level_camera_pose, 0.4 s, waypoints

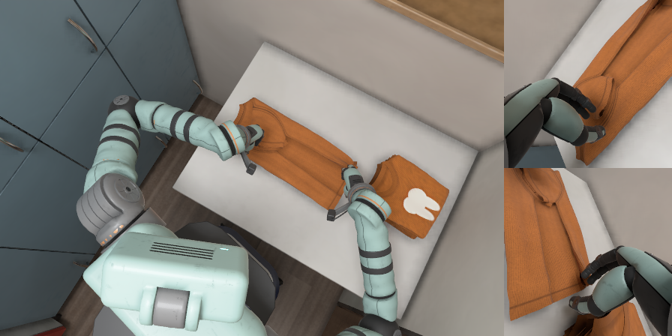R 252 1070 209, 6 100 -3, -3 3 100, 30, tips 13 18 104, 18 61 105, 4 61 105. L -2 1061 313, -9 99 -15, -61 -17 -77, 22, tips 13 -22 104, 18 -57 105, 3 -56 105. Base. Camera 1146, 0 97 23, 100 0 0
R563767302506600497497503600030t500500500i500500500m500500500 L499765328491599485439483423022t500500500i500500500m500500500 B500500500

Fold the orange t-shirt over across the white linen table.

R555768294503600495432505573030m500501500
